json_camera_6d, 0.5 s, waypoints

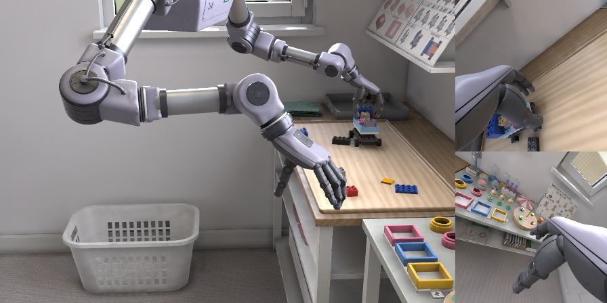R 156 84 1176, 1 94 34, 95 9 -29, 96, tips 15 -12 123, 26 105 124, 5 106 125, -16 106 122, -40 102 103. L 475 -129 2072, 2 94 34, -100 3 -4, 51, tips 15 -14 124, 23 -80 125, 5 -80 125, -11 -40 66, -27 -38 59. Base. Camera 732, -1 -94 -34
{"right": {"position": [0.156, 0.084, 1.176], "rotation": [0.305, -0.325, 0.895, 0.952, 0.094, -0.290], "gripper": 0.096, "thumb": [0.015, -0.012, 0.123], "index": [0.026, 0.105, 0.124], "middle": [0.005, 0.106, 0.125], "ring": [-0.016, 0.106, 0.122], "little": [-0.040, 0.102, 0.103]}, "left": {"position": [0.475, -0.129, 2.072], "rotation": [0.049, 0.340, -0.939, -0.999, 0.033, -0.040], "gripper": 0.051, "thumb": [0.015, -0.014, 0.124], "index": [0.023, -0.080, 0.125], "middle": [0.005, -0.080, 0.125], "ring": [-0.011, -0.040, 0.066], "little": [-0.027, -0.038, 0.059]}, "base": [0.000, 0.000, 0.000]}

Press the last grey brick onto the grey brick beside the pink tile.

{"right": {"position": [0.156, 0.084, 1.176], "rotation": [0.305, -0.325, 0.895, 0.952, 0.094, -0.291], "gripper": 0.096, "thumb": [0.015, -0.012, 0.123], "index": [0.026, 0.105, 0.124], "middle": [0.005, 0.106, 0.125], "ring": [-0.016, 0.106, 0.122], "little": [-0.040, 0.102, 0.103]}, "left": {"position": [0.377, -0.026, 1.928], "rotation": [0.123, 0.337, -0.934, -0.992, 0.052, -0.111], "gripper": 0.045, "thumb": [0.015, -0.017, 0.124], "index": [0.023, -0.076, 0.126], "middle": [0.005, -0.076, 0.126], "ring": [-0.011, -0.040, 0.066], "little": [-0.027, -0.038, 0.060]}, "base": [0.000, 0.000, 0.000]}
